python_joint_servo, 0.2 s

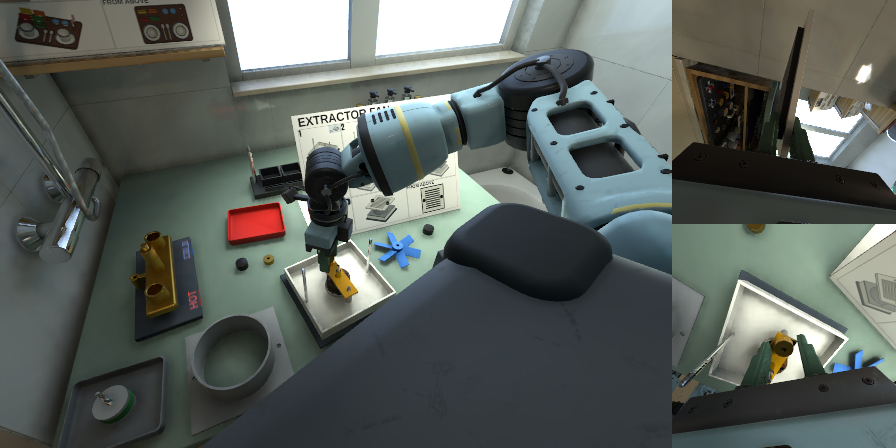R joints 113 53 -124 108 -90 66 -160, 425 -300 65, 0 0 -100, 54 -84 0, 36. L joints 45 86 -124 109 -115 -79 -110, 211 388 23, 87 -50 0, 0 1 100, 16. Torso joints 507. Base. Head -39 43. Camera 92 -52 557, 57 -46 -69, -63 -78 0
right.servo_j([1.971, 0.930, -2.157, 1.886, -1.566, 1.145, -2.793])
right.gripper.move(0.036)
left.servo_j([0.787, 1.495, -2.164, 1.906, -2.010, -1.379, -1.915])
left.gripper.move(0.016)
torso.move(0.507)
base.move(0.000, 0.000, 0.000)
head.move(-0.678, 0.757)

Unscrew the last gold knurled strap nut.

right.servo_j([1.973, 0.933, -2.152, 1.888, -1.563, 1.151, -2.707])
left.servo_j([0.786, 1.493, -2.164, 1.904, -2.010, -1.385, -1.915])
left.gripper.move(0.000)
